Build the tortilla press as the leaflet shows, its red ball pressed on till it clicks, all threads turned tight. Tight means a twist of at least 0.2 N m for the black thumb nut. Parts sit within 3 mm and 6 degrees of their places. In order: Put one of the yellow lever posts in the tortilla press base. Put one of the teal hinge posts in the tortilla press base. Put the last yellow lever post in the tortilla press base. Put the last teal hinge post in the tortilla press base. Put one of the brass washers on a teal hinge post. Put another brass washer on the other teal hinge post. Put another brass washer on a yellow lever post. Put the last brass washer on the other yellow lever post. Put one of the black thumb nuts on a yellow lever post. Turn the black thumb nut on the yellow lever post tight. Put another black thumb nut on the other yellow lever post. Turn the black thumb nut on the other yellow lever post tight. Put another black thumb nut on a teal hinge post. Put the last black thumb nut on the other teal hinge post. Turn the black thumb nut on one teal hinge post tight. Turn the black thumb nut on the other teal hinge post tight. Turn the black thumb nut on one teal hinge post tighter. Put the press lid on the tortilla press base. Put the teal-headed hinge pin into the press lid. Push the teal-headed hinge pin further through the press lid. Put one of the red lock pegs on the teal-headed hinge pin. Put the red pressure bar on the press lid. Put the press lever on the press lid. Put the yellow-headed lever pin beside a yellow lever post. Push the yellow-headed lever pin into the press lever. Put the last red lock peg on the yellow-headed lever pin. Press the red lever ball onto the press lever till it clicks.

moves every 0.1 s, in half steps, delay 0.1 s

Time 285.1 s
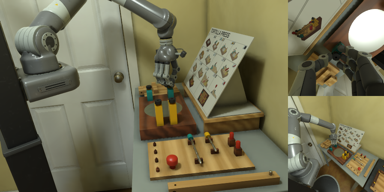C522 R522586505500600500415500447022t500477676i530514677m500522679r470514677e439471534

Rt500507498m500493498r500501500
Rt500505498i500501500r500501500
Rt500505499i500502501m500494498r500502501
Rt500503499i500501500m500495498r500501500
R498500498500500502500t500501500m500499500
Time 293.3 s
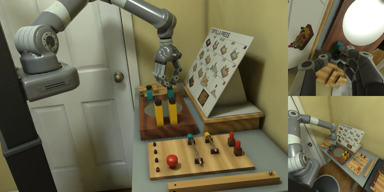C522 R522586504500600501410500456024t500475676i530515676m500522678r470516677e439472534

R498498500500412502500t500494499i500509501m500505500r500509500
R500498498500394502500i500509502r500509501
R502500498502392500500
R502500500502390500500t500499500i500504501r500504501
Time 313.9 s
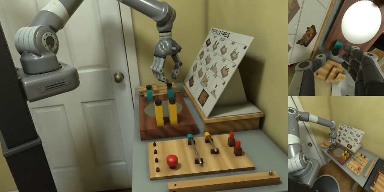C522 R521579504500600500410500455053t500461679i530543682m500538681r470543682e437466531

Rt500447498i500573482m500550498r500573482
Ri500548481m500536494
Rt500479494i500521488
Rt500491496i500514489r500514490
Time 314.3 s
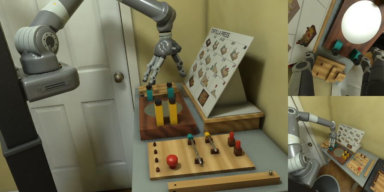C522 R521579504500600500410500455149t500413679i530613666m500586680r470612666e437466531

Ri500509492r500510492
R500496500t500501499i500507494m500496500r500508493
R500482500500496500500t500510499m500488500
R500468500500486500500t500511499m500488500
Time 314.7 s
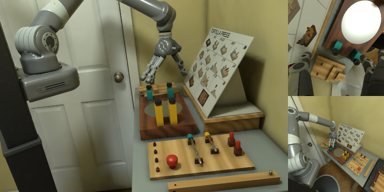C522 R521577504500600500411500454149t500412677i530624657m500584678r470620661e437465530

R498466500500462500500t500510499m500489499
R500472500500440500500t500508499m500489499
R500484500500430502500t500507500m500488500
R500492500500426502500t500507500m500487500
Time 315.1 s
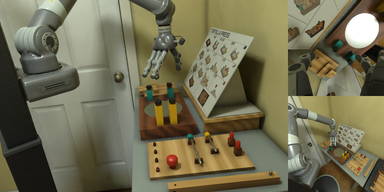C522 R521572504500600500431500428125t500423676i530625657m500571678r470619662e436459526

R502496500500426500500t500507500m500487501
R500496500500426500500t500508500m500487500
R500498500500426500500t500508500m500488500
R500498500502426500500t500509500m500488499
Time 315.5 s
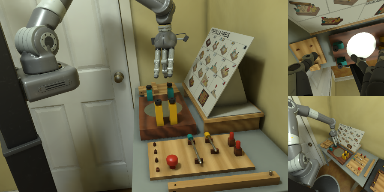C522 R521571504499600499489499401099t500432676i530625657m500554678r470619662e438450516

R500498500502426500500t500509500m500488493
R500496500500426500500t500510499m500488488
R500498500500426500500t500510500m500487484
R500498500500426500500t500510500m500489488
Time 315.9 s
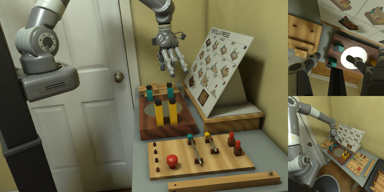C522 R521570505500600500546500411072t500442676i530625657m500537667r470619662e440446508

R500500498500426500500t500510499m500489493
R500500500502426500500t500511493m500497498
R500500500502426500500t500512488m500496499
R500500500500428500500t500512484m500498500
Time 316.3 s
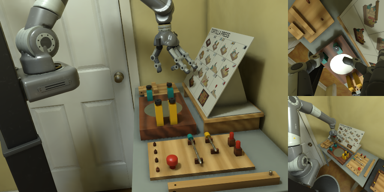C522 R521570505500600500583500444052t500453673i530625657m500529660r470619662e441443502

R500502500500426500500t500512487
R500502500500426500500t500510492e509496483
R500504500500426502500t500507497
R500506502500426502500t500499504i500498502m500492497r500504496
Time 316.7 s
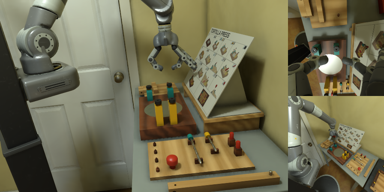C522 R521571505500600500600500499036t500468657i530625657m500527660r470619662e443442497

R500506500500426500500t500494504i500500499m500499500r500505495
R500504498500426500500t500503500i500500499
R500504500500426500500t500504498i500501499r500508493
R500506500502426500500m500502501
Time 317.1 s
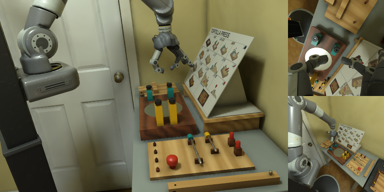C522 R521572505500600500580501560034t500468659i530624657m500526660r470620661e446441491

R500510500502426500500r500505496
R500510498500426500500
R500510500500426500500
R500508500500426500500
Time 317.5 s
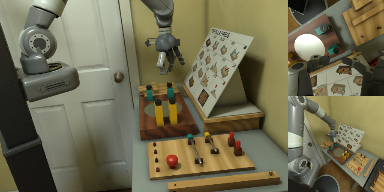C522 R521574505500600500535500594033t500470658i530625657m500526660r470624657e449441486

R500508500500426500500t500501500
R500510500500426500500
R500512500500426500500
R500510500500426500500
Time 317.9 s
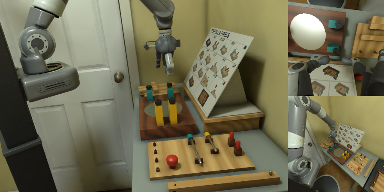C522 R521577505500600500477500597032t500471658i530625657m500526660r470625657e452441482

R500508500500426500500
R500510500500426500500
R500516500500430500500e515508489
R500522500502436500500e517510491
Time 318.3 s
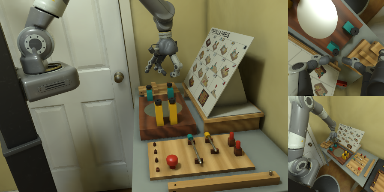C522 R521579505500600499433500575032t500471658i530625657m500526660r470625657e454442479

R500530500502460500500
R500534500500486500500
R500524500
hold
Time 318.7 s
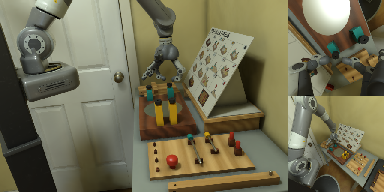C522 R521585505500600500417500555032t500471658i530625657m500526660r470625657e458445478

hold
hold
hold
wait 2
R500510500t500505500m500495500
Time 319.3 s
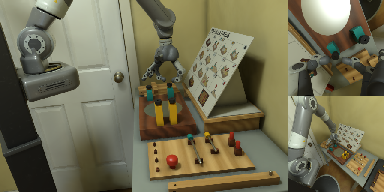C522 R521585505500600500417500556032t500471658i530625657m500526660r470625657e458445478

R500522500
R500524500m500495500
R500518500t500504500m500495500
R500510498500504500500t500498500m500495500
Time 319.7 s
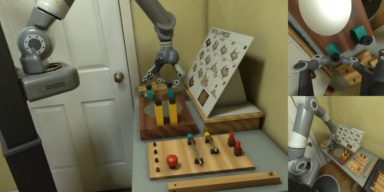C522 R522589505500600500417500556023t500475658i530625657m500522660r470625657e461447479

R500504500500510500500t500501499i500499501m500495498r500499501
R500504500500518502500t500508495i500494505m500483491r500496503
R500504500500530500500t500517491i500493506m500474484r500493506
R502502500500556500500t500518490i500492506m500472482r500493506
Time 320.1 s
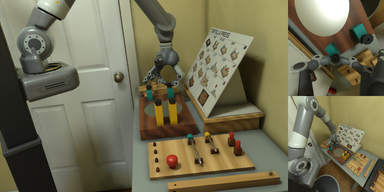C522 R521590505499600500424500565020t500476657i530622659m500519659r470622659e461447480

R500502500500576500500t500519491i500492506m500471483r500492506
R500502500500576500500i500492506m500471482r500492506
R500502498500570500500i500492505r500492506
R502502498500566500500i500492505r500492505
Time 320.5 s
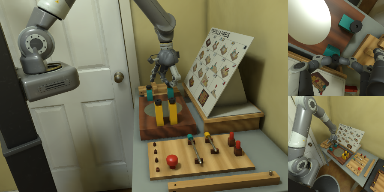C522 R521590505500600500460500592018t500477657i530614666m500518659r470614666e459447484

R502502500500564500500i500492505r500492505
R502502500500564500500i500492505r500495503
R502502498500564500500i500492505r500494503e492506529
R502502498500564500500i500492504
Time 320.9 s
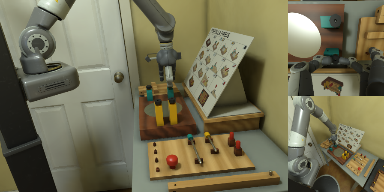C522 R522590505500600500514500599018t500477657i530603672m500518659r470605672e457448490

R502502498500560500500
R500502498500538500500r500495502
Ri500497501r500495502
hold
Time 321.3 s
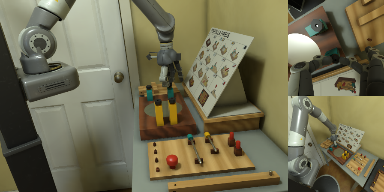C522 R522590505500600500545500589018t500477657i530596676m500519659r470600674e456448493

Rr500497501
Rt500513493m500477487
R502502498t500505498i500501500m500491497r500501500
Rt500499500m500501500
R502500498t500498500m500502500
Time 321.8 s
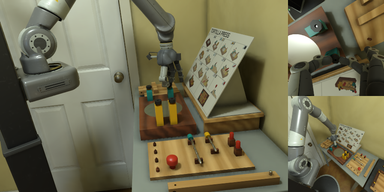C522 R522590505500600500546500589019t500477657i530595676m500519660r470597675e456448493

R500500498500494500500t500496500m500503500
R500500500500454500500t500495500m500503500
R500500500500410500500t500494500i500514492m500506500r500513492
R500500498500390500500t500497500i500520488r500517490
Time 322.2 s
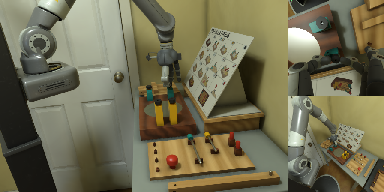C522 R522590505500600500512500599028t500472657i530598675m500523660r470599674e457448489

R500500498500396500500t500498501i500523486r500522486
R500498500500436500500t500500501i500515489r500516489
R500498502500478500500i500510492r500510492
Ri500506495r500505495
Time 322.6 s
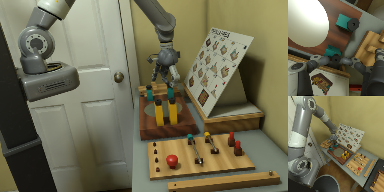C522 R522590505500600500462500593033t500471658i530620661m500527660r470621660e459447484

Rr500503497
Ri500502498
Rr500502499
Rt500504500m500496500
R498502500t500505500m500495500
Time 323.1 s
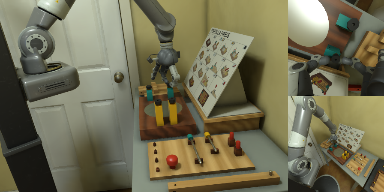C522 R522590505500600500463500593032t500472658i530624657m500527660r470625657e459447484

hold
R500502500t500503500m500495500
R500502500t500499500m500495500
R500502500500504500500t500498500m500495500
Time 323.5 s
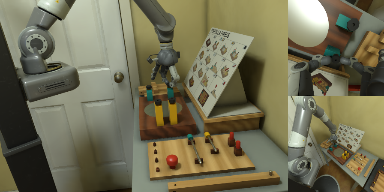C522 R522590505500600500463500593023t500475658i530624657m500521660r470625657e459447484

R500502500500510500500t500502498i500499501m500495497r500499501
R500500500500518500500t500510494i500496504m500485491r500496503
R500500500500524500500t500518491i500493506m500475484r500493506
R500500498500518500500t500518490i500492506m500473483r500493506
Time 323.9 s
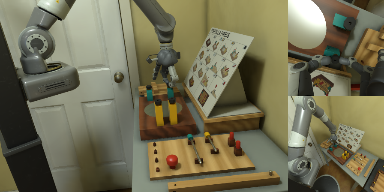C522 R521590505500600500475500597019t500476657i530621660m500519658r470621660e459448485

Rt500519491i500492506m500472483r500492506
Ri500492506r500492506
Ri500492505r500492506
R500500500500506500500t500518490i500492505m500471482r500492505
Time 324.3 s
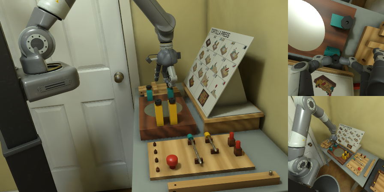C522 R521590505500600500477500597018t500477657i530611667m500519659r470612667e459447485

R500500500500524500500i500492505r500492505
R500500500500538500500i500492505r500494504
R500500500500530500500i500492505m500470481r500493504e494502519
Ri500492504
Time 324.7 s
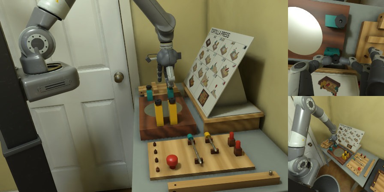C522 R522590505499600500495500600019t500477657i530602673m500519660r470604672e458448488

Ri500494503r500497501
Ri500496502r500498501
R500500500500506500500i500497501r500497501
R500500500500524500500
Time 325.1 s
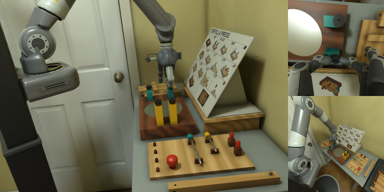C522 R522590505499600500496500600019t500477657i530596676m500519660r470600674e458448488

R502502500500542498500
R502500500498532498500r500497501
hold
hold
